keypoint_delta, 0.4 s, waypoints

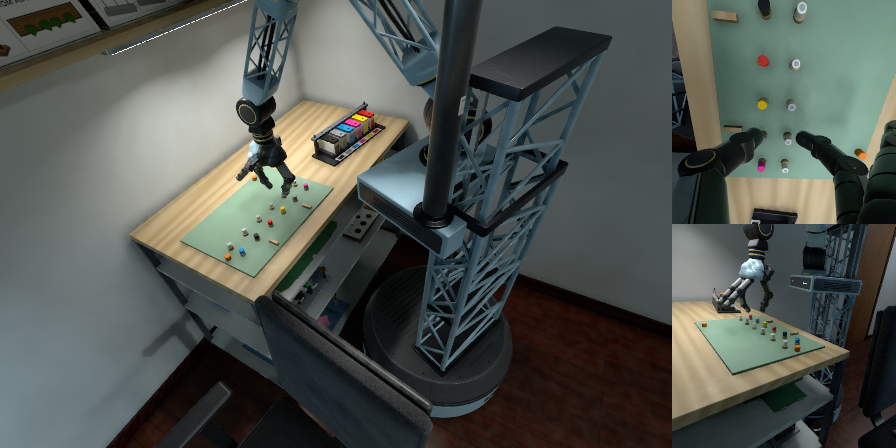R -265 695 899, -3 100 2, -87 -4 49, 43, tips 0 -40 176, 30 125 157, 0 26 178, -30 125 157. Base. Camera 1606, -7 70 71, 100 9 0

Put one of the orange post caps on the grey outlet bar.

R447510410483498510521501484t500511499i500499501m500492498r500498502
